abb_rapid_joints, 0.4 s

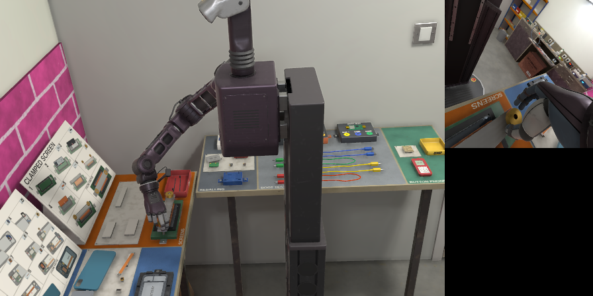R joints 43 36 -81 91 88 -56 -74, 351 -44 59, 1 0 -100, -43 91 0, 35, tips 12 15 104, 20 62 105, 6 62 106, -8 34 55, -18 33 49. Torso joints 837. Base. Camera 0 1174 1072, 9 -85 -51, -100 -6 -8
MoveAbsJ [43.3,36.2,-81.2,91.3,88.4,-55.6,-73.9], vmax, fine, tool0;
g_MoveTo 34.7;
Set_thumb [12.2,15.1,104.5];
Set_index [19.8,62.5,105.1];
Set_middle [5.5,62.5,105.5];
Set_ring [-8.5,34.2,54.7];
Set_little [-18.0,33.5,49.3];
Set_torso [836.8];
Set_base [0.0,0.0,0.0];

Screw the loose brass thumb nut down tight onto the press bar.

MoveAbsJ [42.0,36.1,-82.5,95.8,84.1,-54.1,-68.3], vmax, fine, tool0;
g_MoveTo 22.9;
Set_thumb [12.6,16.9,104.5];
Set_index [20.3,62.2,105.1];
Set_middle [5.5,62.4,105.5];
Set_ring [-8.5,34.2,55.4];
Set_little [-18.1,33.0,50.0];
Set_base [-0.2,-0.1,0.0];
